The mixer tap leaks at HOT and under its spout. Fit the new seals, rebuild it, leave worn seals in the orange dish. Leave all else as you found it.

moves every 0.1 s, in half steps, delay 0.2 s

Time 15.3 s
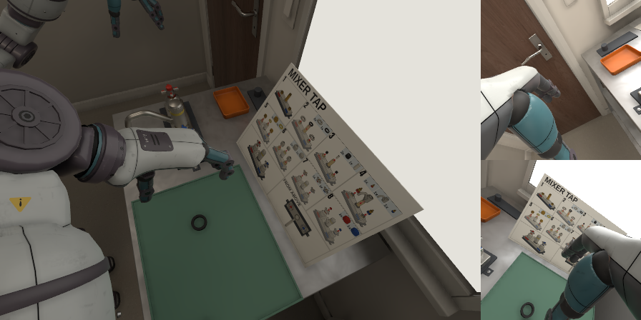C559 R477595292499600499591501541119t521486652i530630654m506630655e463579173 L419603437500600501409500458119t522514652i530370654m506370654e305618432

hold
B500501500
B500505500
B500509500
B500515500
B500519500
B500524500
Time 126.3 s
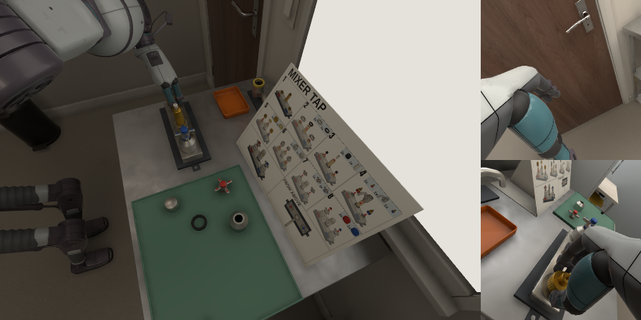C559 R447636388499600500557500418031t522532653i534583655m509584655e428542305 L392603496500600501409500459119t522514652i530370654m506370654e278619491

R502498500502380500500e541566364
R502498500502380500500
R502498498502384500500e515546364
R502498498504392499500
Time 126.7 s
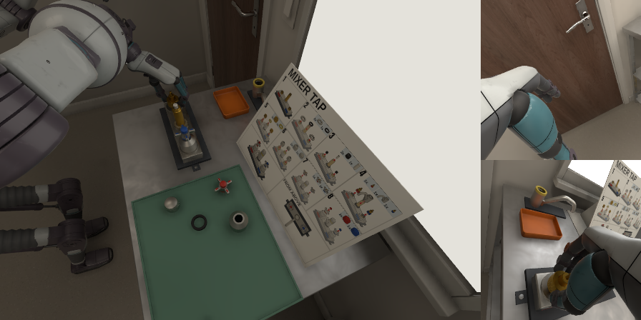C559 R447636388499600499599501487031t521532653i534583654m509584654e435549282 L392603496500600501409500459119t522514652i530370654m506370654e278618491

R502498500504400501500e500536397
R502498500504410501500
R502496500502420502500
R502496500502426502500e501532453
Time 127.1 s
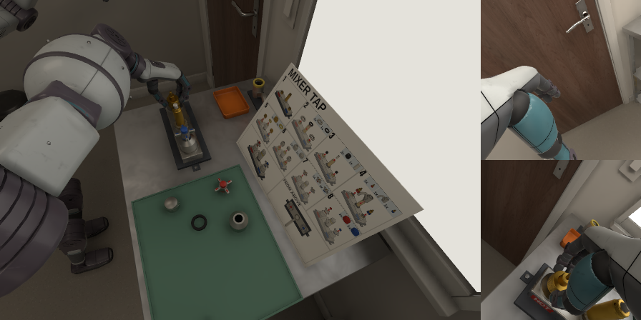C559 R447636388500600498580501560031t521532653i534583654m509584654e437557259 L392603496500600501409500458119t522514652i530370654m506370654e278619491

R502498500502428502500
R502496500502430502500
R502496502502432502500
R502498502502432502500e520588501
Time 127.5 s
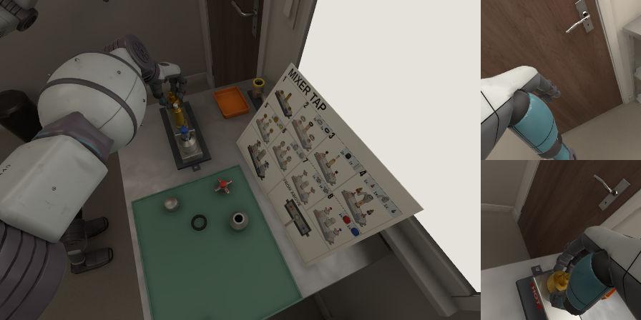C559 R447636388501600498537501593031t522532653i534583654m509584654e438563250 L392603496500600501409500458119t522514652i530370654m506370654e278618491

R502496502500428502500e523608515
R502498500501424504500 Le496496501
R502498502501418504500
R500498500498412502500e517548568
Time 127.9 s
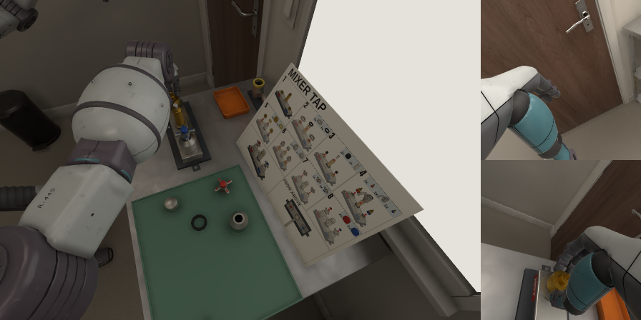C559 R447636388502600499489501599031t522532653i534583654m509584654e441579250 L392603496500600501409500459119t522514652i530370654m506370654e278618491

R500498502498408500500
R500498502498436502500e508512562
R500498500498472502500
hold
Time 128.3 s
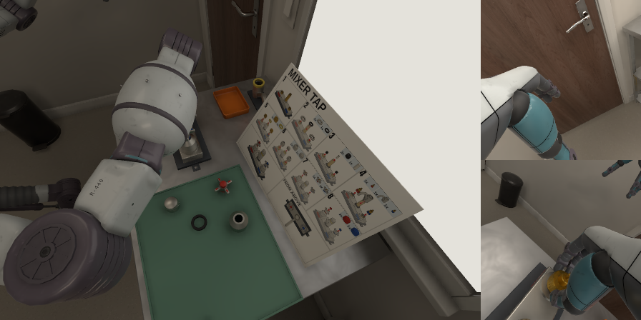C559 R447636388501600501429500571031t522533653i534584654m509584654e444591264 L392603496500600501409500458119t522514652i530370654m506370654e278618491

hold
hold
Rt501511498i499494499m500494499
R500498500500504500500t500501500i500499500m500499500
